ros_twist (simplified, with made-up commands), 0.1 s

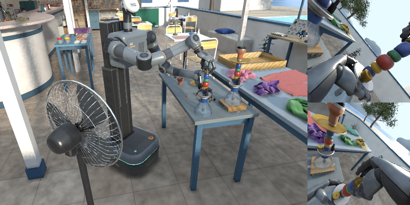R 654 75 1027, 1 7 -100, 100 -2 1, 36, tips 16 20 124, 26 73 125, 6 74 124, -13 42 62. L 647 81 843, 7 -99 -9, -99 -8 11, 79, tips 19 -1 126, 29 -105 124, 6 -88 125, -17 -97 121. Base. Camera 1142 -1259 1492, -51 73 -45, 83 56 -1

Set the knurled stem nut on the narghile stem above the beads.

right_twist: {linear: {x: 0.000, y: 0.000, z: 0.000}, angular: {x: 0.00, y: 0.00, z: 0.00}}
right_gripper: {position: 0.036}
right_thumb: {thumb_x: 0.000, thumb_y: 0.000, thumb_z: 0.000}
right_index: {index_x: 0.000, index_y: 0.000, index_z: 0.000}
right_middle: {middle_x: 0.000, middle_y: 0.000, middle_z: 0.000}
right_ring: {ring_x: 0.000, ring_y: 0.000, ring_z: 0.000}
left_twist: {linear: {x: 0.000, y: 0.000, z: 0.000}, angular: {x: 0.00, y: 0.00, z: 0.00}}
left_gripper: {position: 0.065}
left_thumb: {thumb_x: 0.000, thumb_y: 0.000, thumb_z: 0.000}
left_index: {index_x: 0.000, index_y: 0.000, index_z: 0.000}
left_middle: {middle_x: 0.000, middle_y: 0.000, middle_z: 0.000}
left_ring: {ring_x: 0.000, ring_y: 0.000, ring_z: 0.000}
cmd_vel: {linear: {x: 0.000, y: 0.000}, angular: {z: 0.00}}
